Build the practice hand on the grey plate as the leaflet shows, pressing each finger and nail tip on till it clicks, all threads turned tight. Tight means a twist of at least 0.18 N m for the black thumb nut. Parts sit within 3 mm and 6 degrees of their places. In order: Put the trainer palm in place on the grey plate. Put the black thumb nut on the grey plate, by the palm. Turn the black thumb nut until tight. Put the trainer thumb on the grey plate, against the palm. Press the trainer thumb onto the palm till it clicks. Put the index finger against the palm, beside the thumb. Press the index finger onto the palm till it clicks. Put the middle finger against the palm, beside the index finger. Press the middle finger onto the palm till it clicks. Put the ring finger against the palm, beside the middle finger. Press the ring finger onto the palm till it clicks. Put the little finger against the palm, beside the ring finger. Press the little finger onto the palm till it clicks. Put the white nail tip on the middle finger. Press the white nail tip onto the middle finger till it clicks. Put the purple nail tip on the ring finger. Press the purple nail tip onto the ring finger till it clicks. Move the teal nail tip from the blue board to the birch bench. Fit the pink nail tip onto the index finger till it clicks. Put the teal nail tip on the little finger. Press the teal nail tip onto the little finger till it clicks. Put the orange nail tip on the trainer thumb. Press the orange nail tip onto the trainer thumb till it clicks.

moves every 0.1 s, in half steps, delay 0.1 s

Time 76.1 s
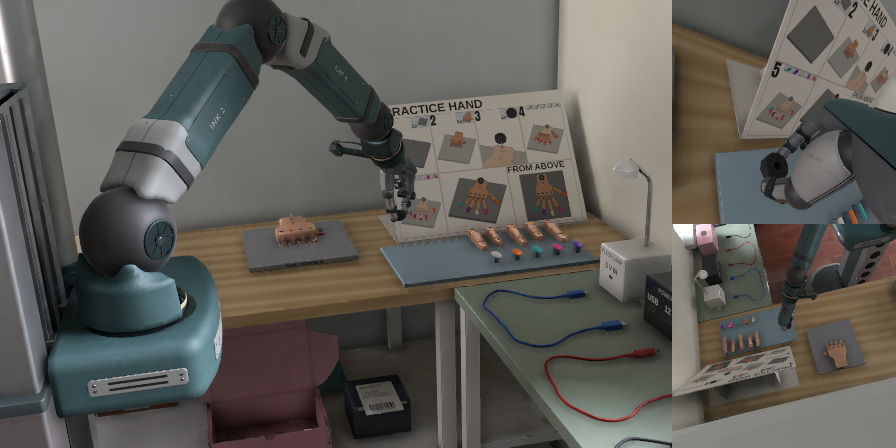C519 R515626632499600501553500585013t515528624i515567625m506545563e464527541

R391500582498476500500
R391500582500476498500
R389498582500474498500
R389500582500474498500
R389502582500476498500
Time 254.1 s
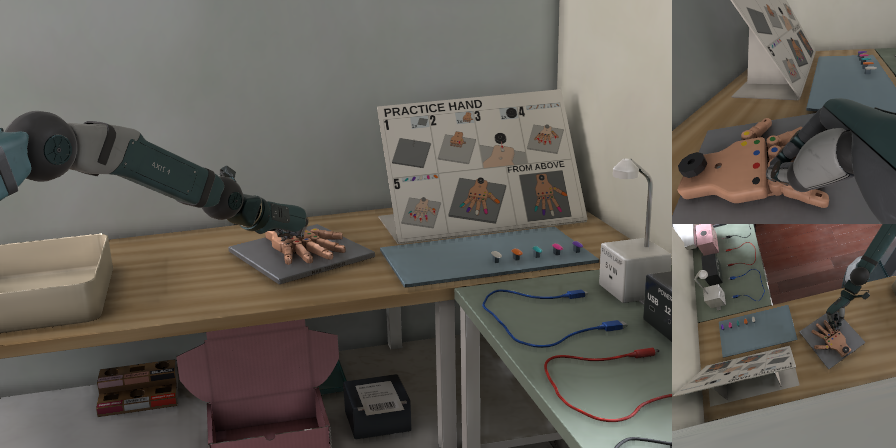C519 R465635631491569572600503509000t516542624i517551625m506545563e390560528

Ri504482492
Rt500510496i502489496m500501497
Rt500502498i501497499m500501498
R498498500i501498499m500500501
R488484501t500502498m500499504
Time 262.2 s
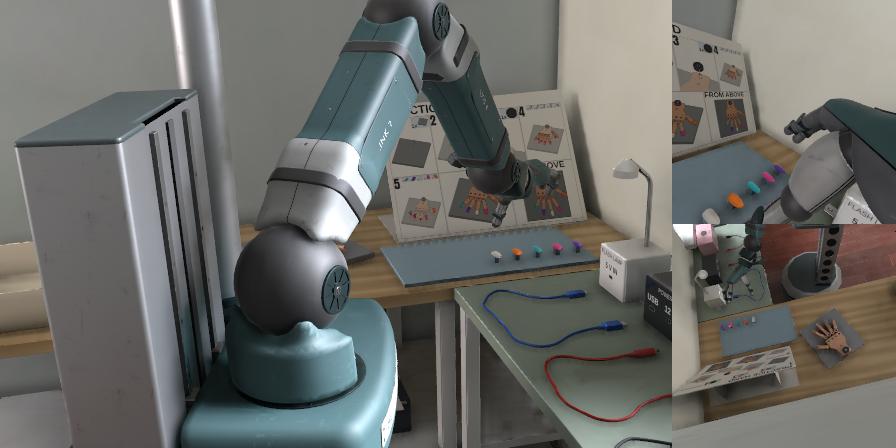C519 R573614594501580560581464547096t515488623i521606624m504606625e516523493

hold
B500500500
hold
hold
hold
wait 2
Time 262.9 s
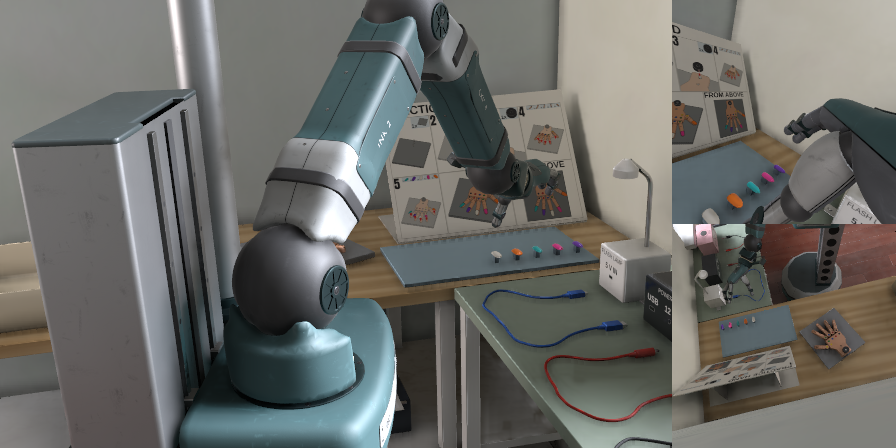C519 R573614594501580560581464547096t515488623i521606624m504606625e516523493

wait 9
R494518503t500516502i500491501m500490500
R491536507500498500500t500519502i500488501m500487500
R485554511i500486500m500487500
R483558512502498500500t500512500i500488500m500487500
R481560512502498502500t500512500i500487500m500488500
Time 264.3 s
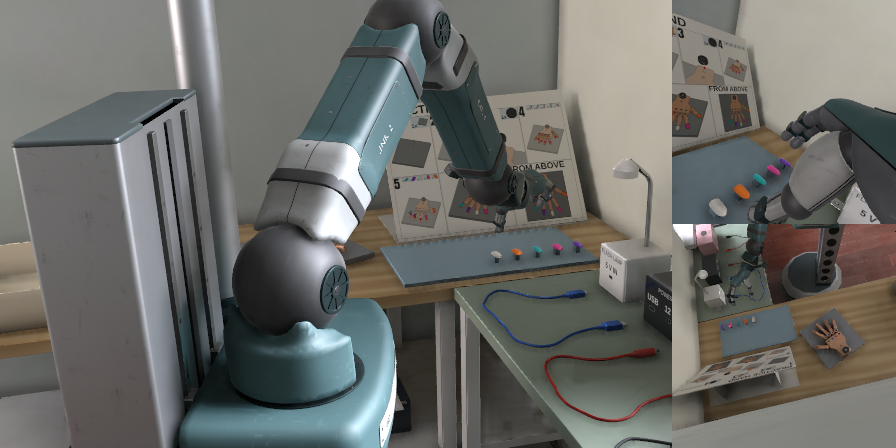C519 R571622595500580560580464548071t515506625i521592625m504593625e518529497

R481556512502498502500t500512500i500487500m500488500
R483550510502498500500t500511500i500488500m500488500
R487540507502498500500t500509500i500488500m500488500
R490528505t500509500i500488500m500488500
R494520505t500501500i500498500m500499500
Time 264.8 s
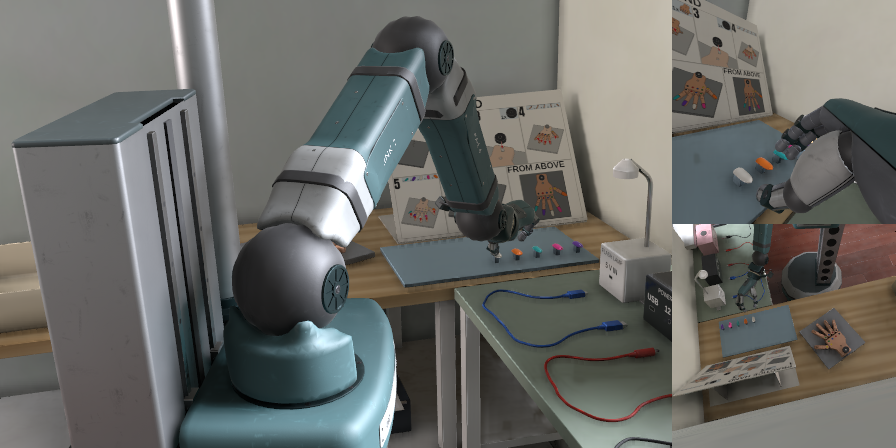C519 R567634598498579561580464549036t515522625i521572625m504573625e519536502

R496510502t501514497i500491498m500495499
R498504500500500500500t500503499i500497500m500499500
Rt501516495i500488497m500493498
Rt500497501i500501501m500497501
Rt501506499i500497499m500498500
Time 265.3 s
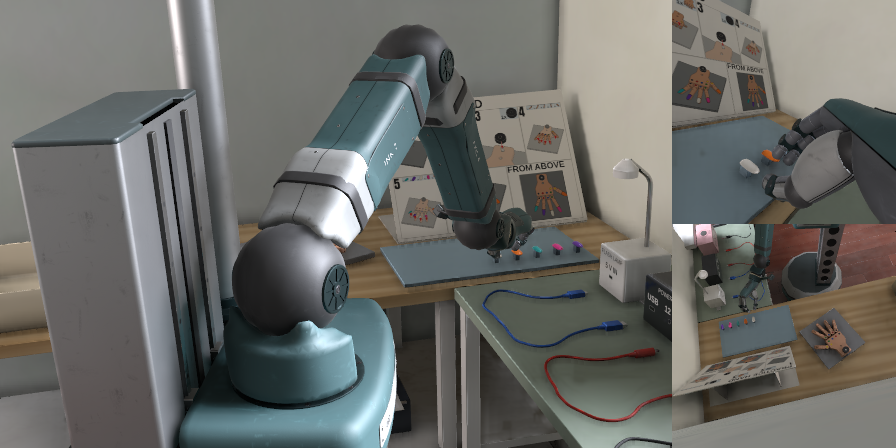C519 R566636598498579561580464549014t516535622i521561624m504566624e519537503

Rt499493503i500505502m500500501
R502498500
hold
hold
Rt500499500
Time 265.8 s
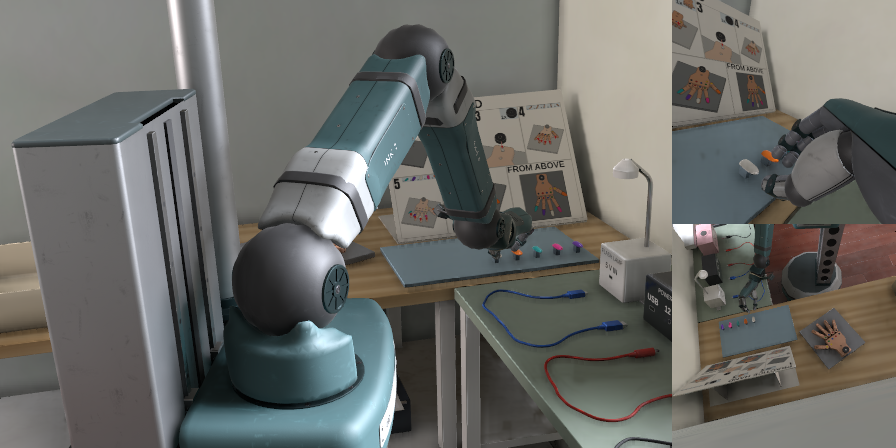C519 R566636598498579561580464549022t515529625i521565626m504566625e519537503

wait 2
R499502508
R497504516500498500500
R498508522
R498508524500498500500
R498510524502498500500
R498510522
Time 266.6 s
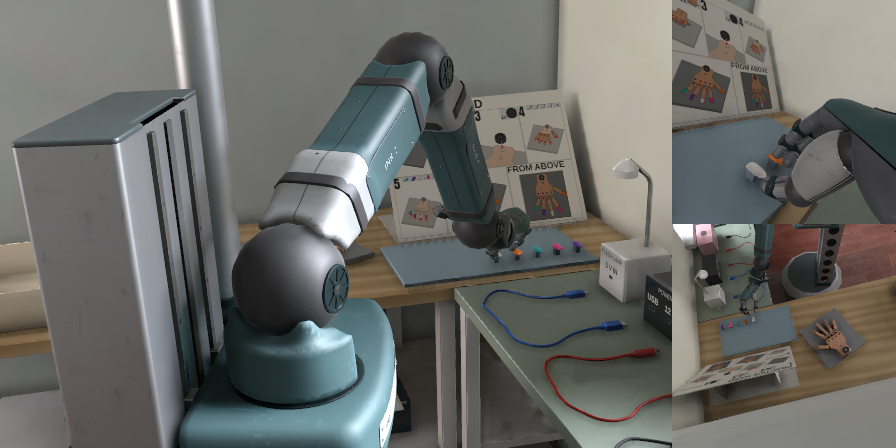C519 R566638603497579561579464550022t515528624i521565626m504566625e519541505

R498514518
R497514514500500502500
R499512510
R499510506500500500500
hold
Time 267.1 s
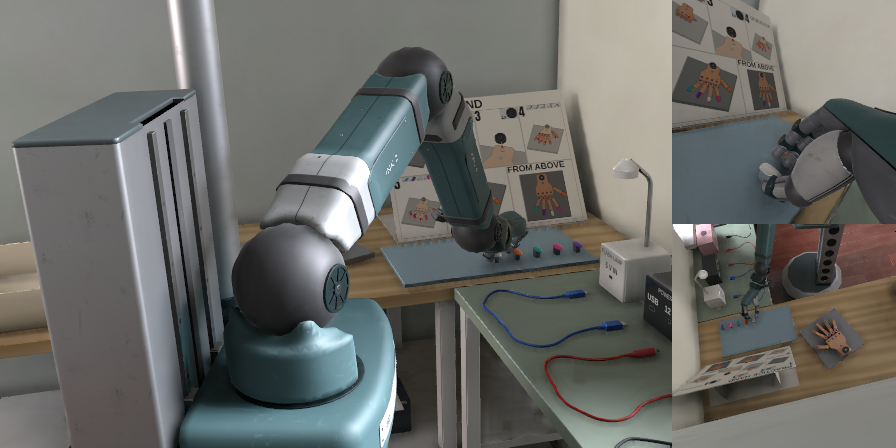C519 R565641607496578562579464550022t515528624i521565626m504566625e519545507

R500502500
hold
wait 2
R500500502t500506500i500494500m500495500
hold
Ri500494500m500495500
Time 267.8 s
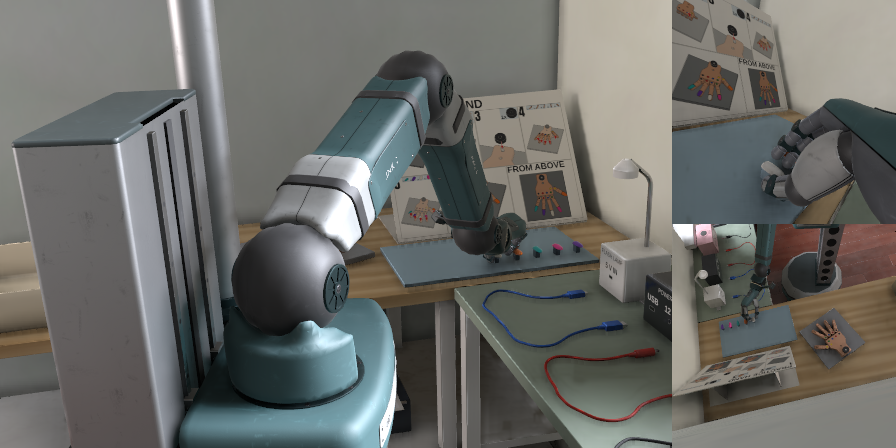C519 R565642608496578562579464550014t515532625i521561626m504562625e519546508

R498500500t500505500i500495500m500495500
R498500500502500500500t500500499m500495500
Rt500502499i500498499m500500499
Rt501505498i500497498m500500499
Ri500498499m500501500
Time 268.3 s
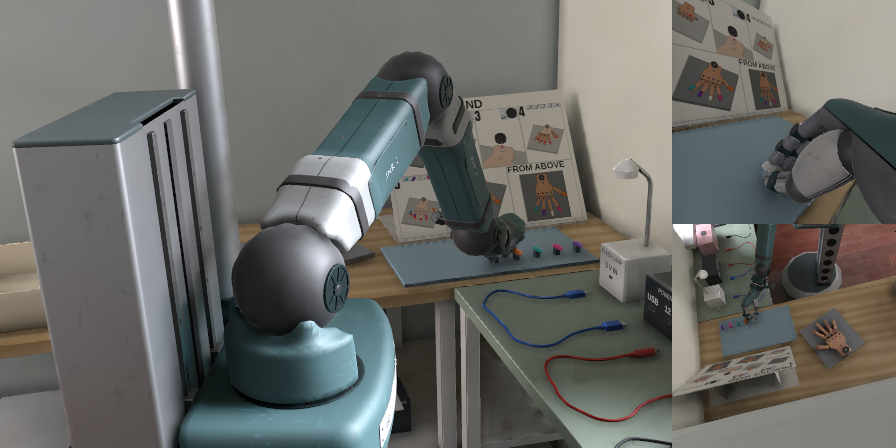C519 R565642608496578563579464550008t515534624i521556625m504559625e519546508

hold
Rt500503500m500499500
Rt500502500m500498499
hold
Rt500503499
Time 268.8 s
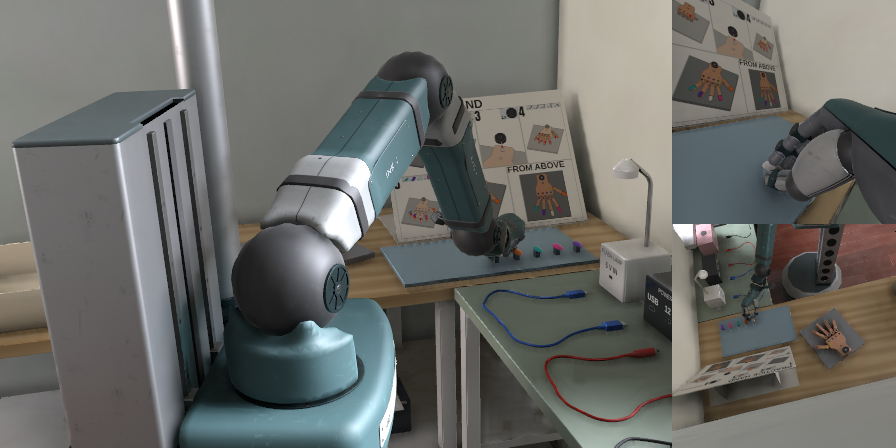C519 R565642608496578563579464550007t515535624i521555625m504559625e519546508

hold
hold
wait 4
R502498500
R502496500
hold
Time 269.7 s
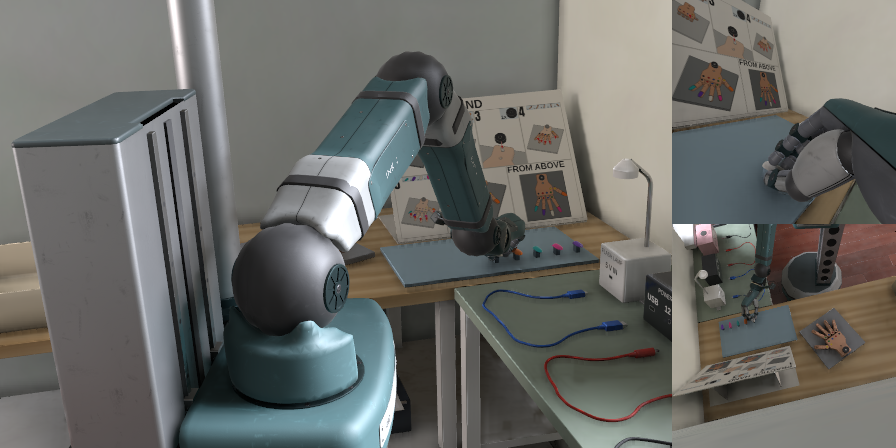C519 R565642608496578563579464550007t515535624i521555625m504559625e519546508

R500496500i500499500
Rt499503500
hold
hold
Rt499503499i500499499m500497499
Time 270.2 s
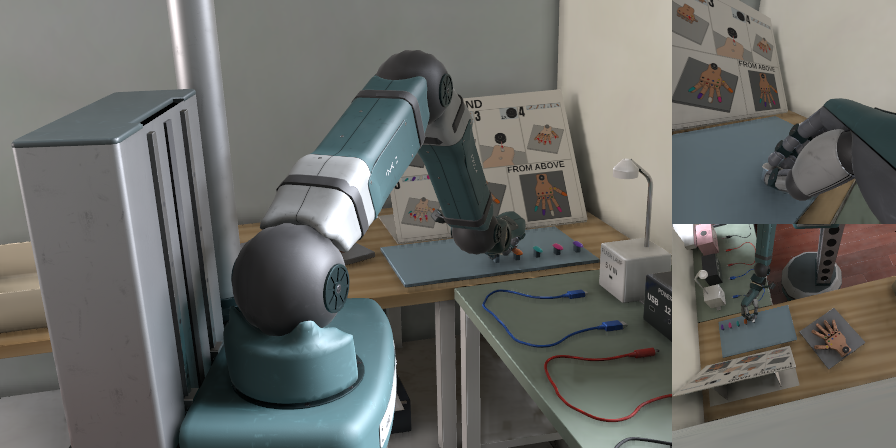C519 R565641608496578563579464550006t515536625i521554625m504559625e519546508

Ri500498500
hold
R498500498t500502499i500498500m500499500
hold
hold
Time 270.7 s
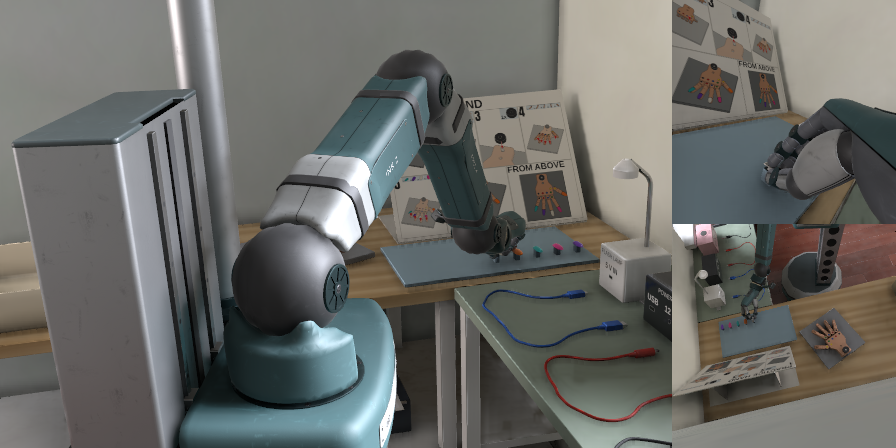C519 R565641607496578563579464550003t515538624i521553625m504558625e519545508

R500498500
hold
hold
hold
Rt500498500i500501500m500502500
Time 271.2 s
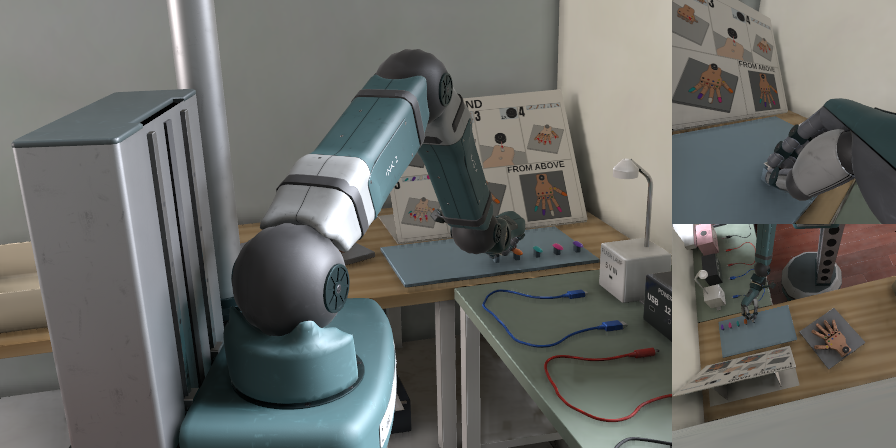C519 R565641608496578563579464550003t515538624i521553625m504558625e519545508

Rt501499500i500501500
Ri500500501
Rt500498500i500499500m500502500
Ri500499500
Rt499497500m500502500
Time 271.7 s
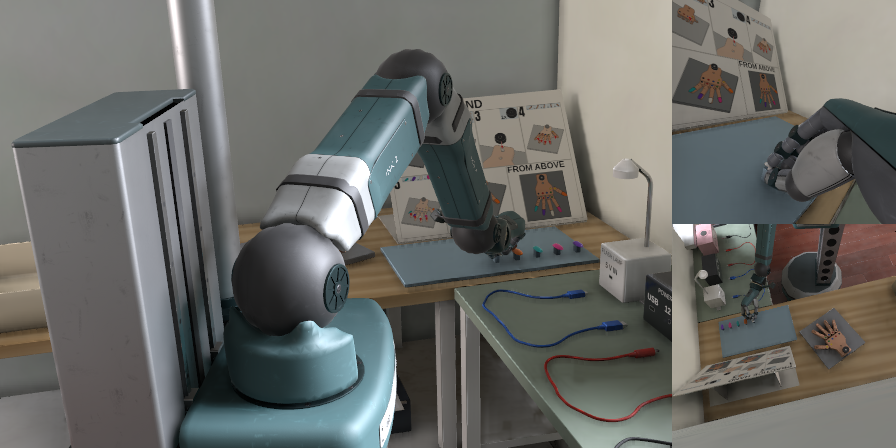C519 R565641608496578563579464550006t515536624i521553625m504560625e519545508

Rt499497500m500502500
Rt499497500m500502500
Rt499497501
hold
hold
R500502500508504505500t500499500
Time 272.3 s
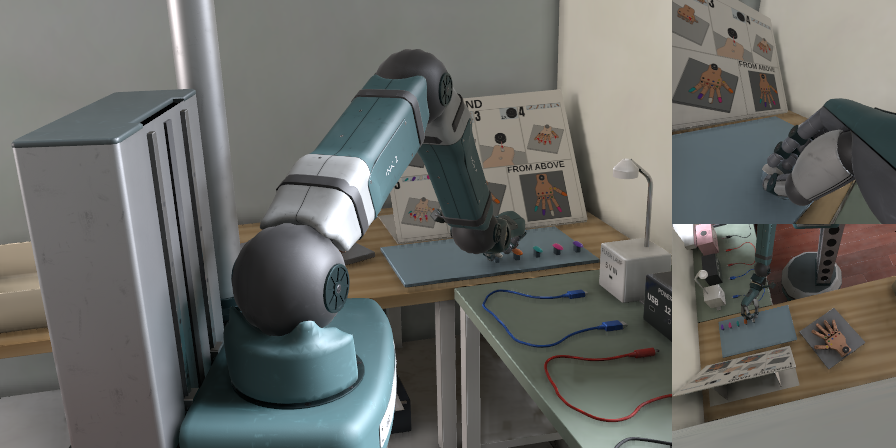C519 R565641608496578563579464550012t514531625i521553625m504563625e519545508

R500504498517508511500
R500506498521510514500
R500506498521508512500
R500506498515504507500
R500504500506502503500
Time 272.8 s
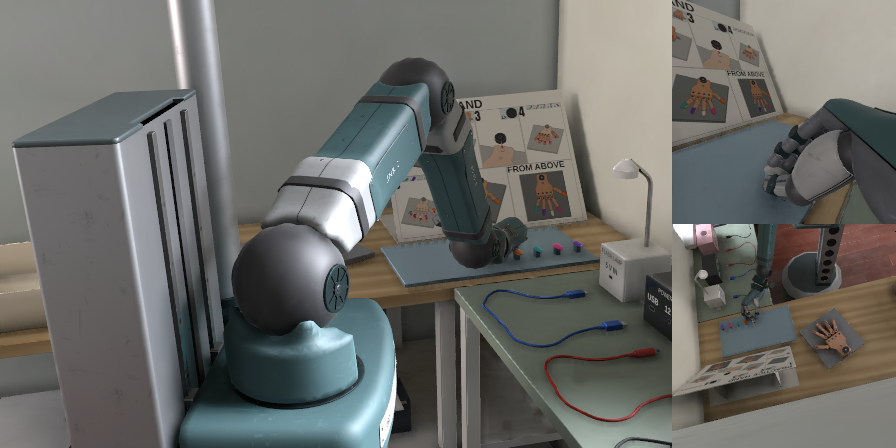C519 R565642608494567574585464540013t514530624i521553625m504563625e520549509

R500502500
hold
hold
R500502500
R500504500
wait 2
R500504500
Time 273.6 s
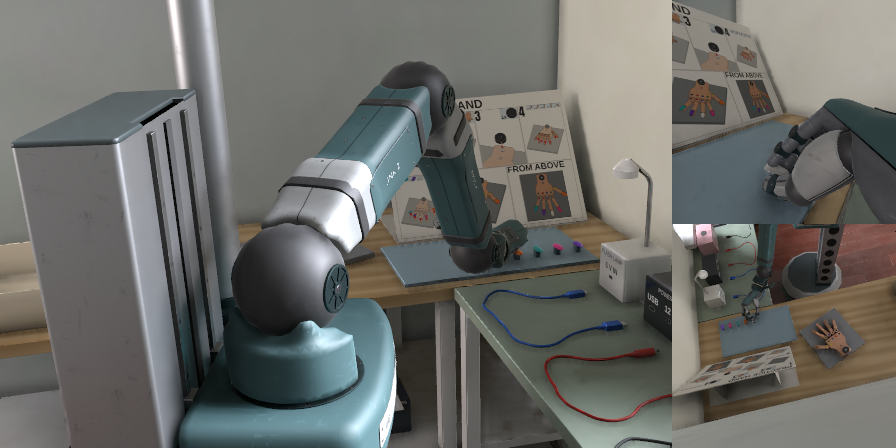C519 R565642608494566575585464539013t514530624i522553625m504563625e520549509

R500506500
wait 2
R500502500
R500498500502500500500
R500496500508502501500
R498496498512502503500
R498500496516504503500
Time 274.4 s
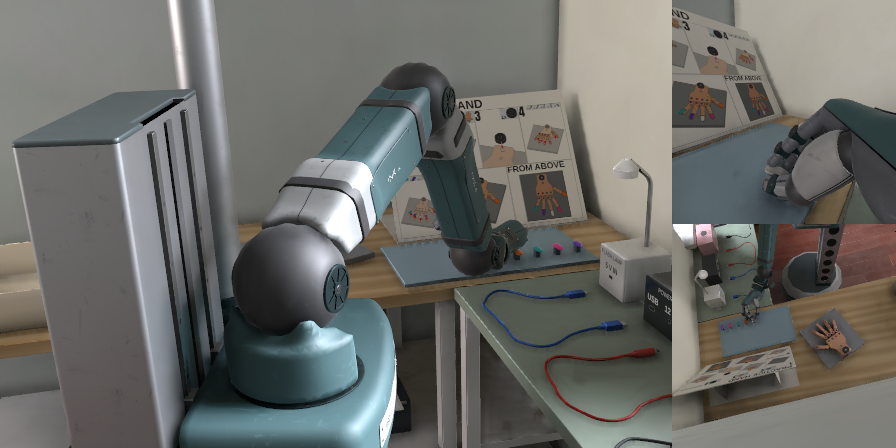C519 R565641608494563578586463536013t514530624i521553625m504563625e520550509

R498504496516502503500
R500506498510502503500
R500504500
R500502500502500500500
hold
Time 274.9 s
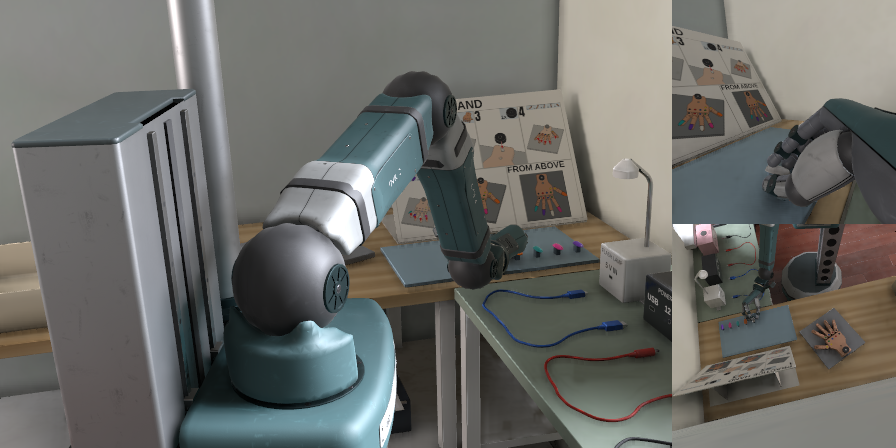C519 R564642608494556583587462532013t514530624i521553625m504563625e521553510

hold
hold
Rt500501501m500498500
hold
hold
Rt500503500m500498500
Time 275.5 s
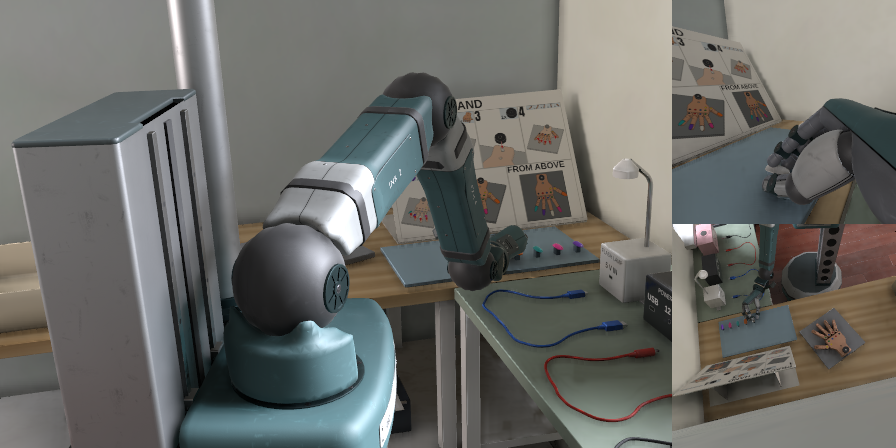C519 R564642608494556583587462532012t514531625i521553625m504562625e521553510

Rt500504499
Rt501504499
Rt501504499m501498500
hold
hold
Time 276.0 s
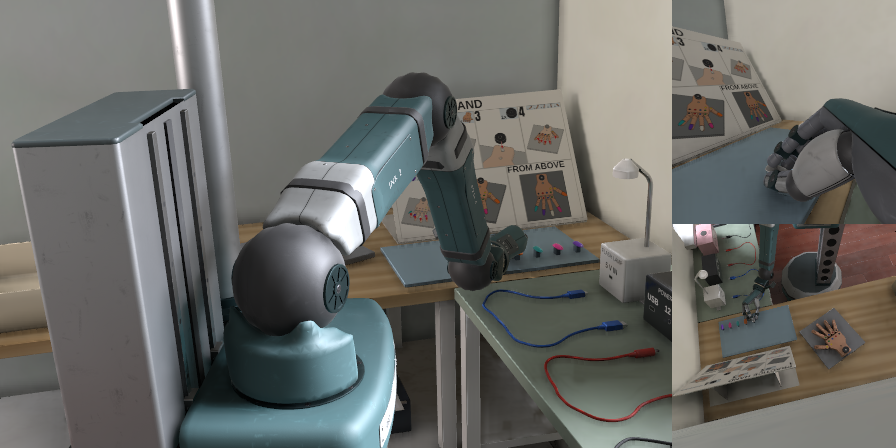C519 R564642608494556583587462532007t515535624i521553625m504560625e521553510

Rt500502500
hold
hold
hold
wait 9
Rt501506499m499498500
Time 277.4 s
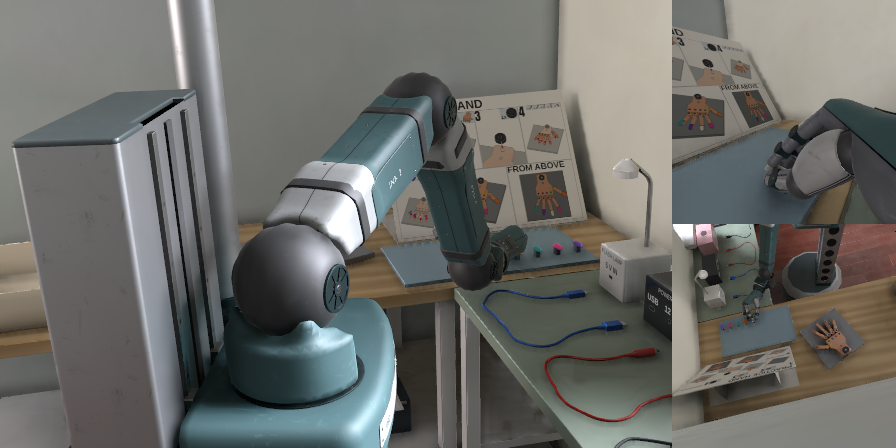C519 R564642608494556583587462532006t515535625i521553625m504560626e521553510

hold
hold
Rt500503499
Rt499502499
Rm501497499
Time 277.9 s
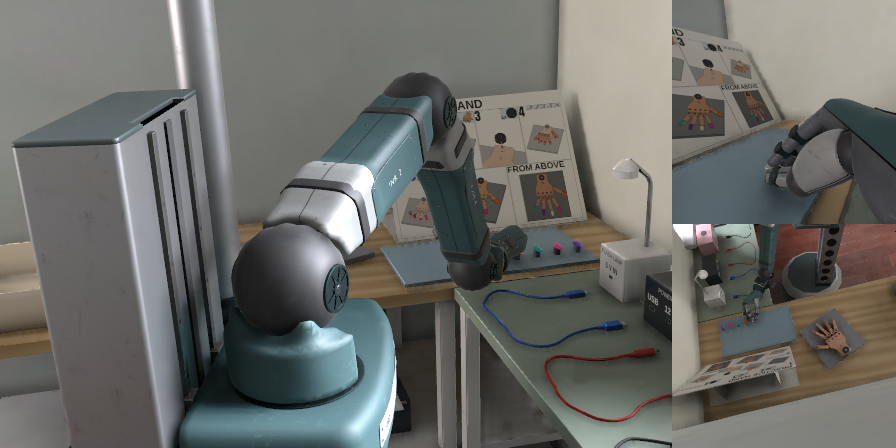C519 R564642608494556583587462532005t515538625i521553625m503561626e521553510

hold
hold
hold
hold
R500496500
hold
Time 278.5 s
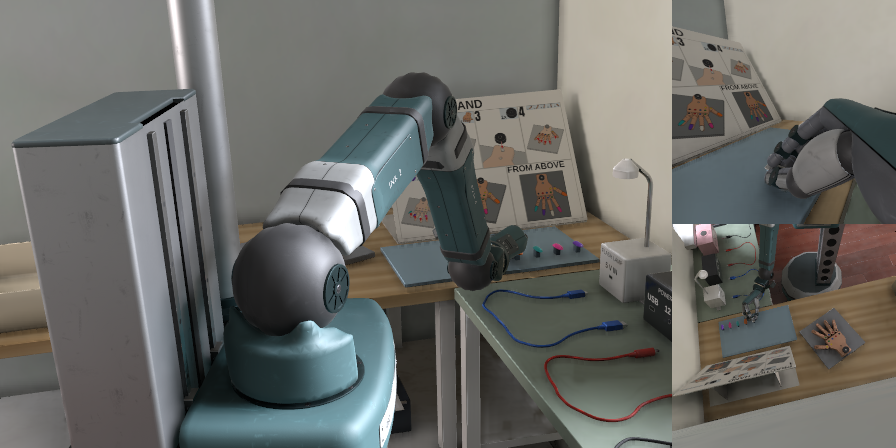C519 R564642608494556583587462532005t515537624i521553625m504561626e521553510

R500496500
hold
hold
hold
R500496500
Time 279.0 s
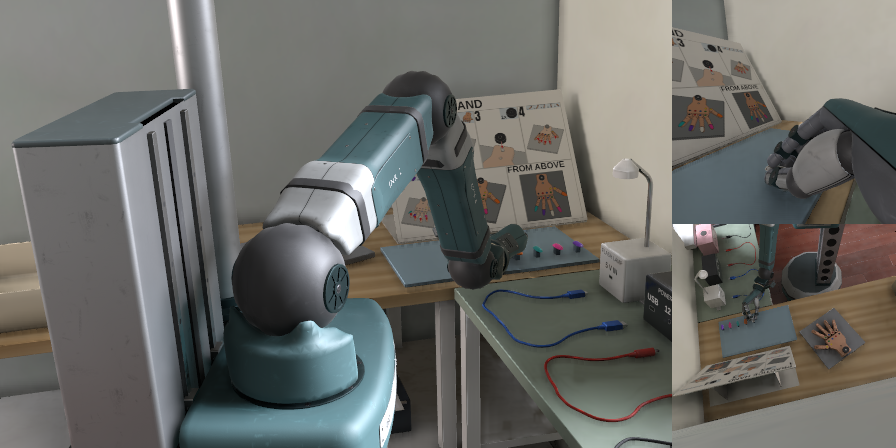C519 R564642608494556583587462532005t515537624i521553625m504561626e521553510

R500494500
R500494500
R500494500
R500492500
R500490498
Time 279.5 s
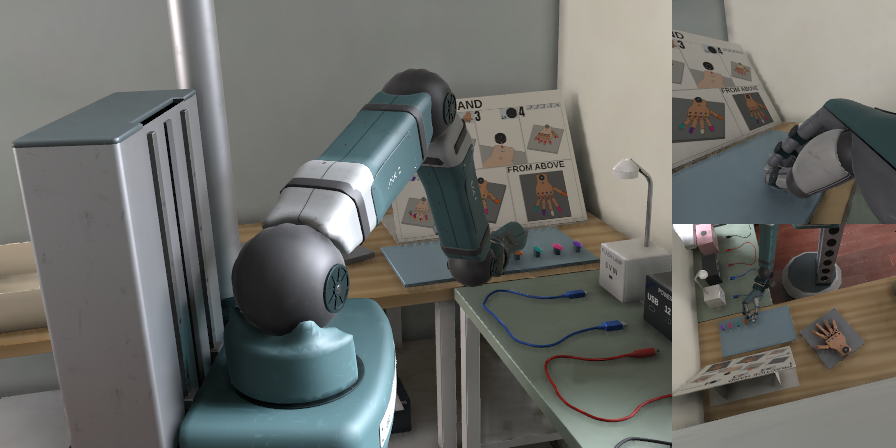C519 R564640608494556583587462532005t515537624i521553625m504561626e520551510

R500492498
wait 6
R500500500
hold
hold
R492492501
R484482501500498500500
